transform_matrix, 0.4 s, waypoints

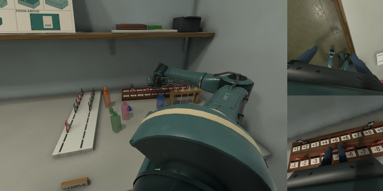R 287 -776 68, 36 -61 -71, -86 -51 -1, 19. L 520 169 247, 0 0 -100, 0 -100 0, 110. Base. Head -67 29. Camera 65 -83 406, 34 -80 -49, -92 -39 0
right matrix: 0.357 -0.860 0.365 0.287 -0.610 -0.510 -0.607 -0.776 0.708 -0.006 -0.706 0.068; gripper: 0.019
left matrix: 1.000 0.001 0.001 0.520 0.001 -1.000 -0.001 0.169 0.001 0.001 -1.000 0.247; gripper: 0.110
base: 0.000 0.000 0.000
head: -1.166 0.509

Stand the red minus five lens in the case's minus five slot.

right matrix: 0.357 -0.860 0.364 0.286 -0.610 -0.510 -0.606 -0.776 0.707 -0.006 -0.707 0.061; gripper: 0.016
